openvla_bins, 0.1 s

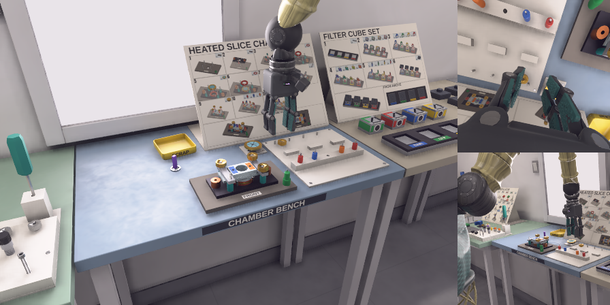R 136 -77 888, 3 88 48, -94 19 -29, 44. Base. Camera 440, -2 -88 -48

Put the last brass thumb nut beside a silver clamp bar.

131 130 134 127 108 117 101 128 128 128
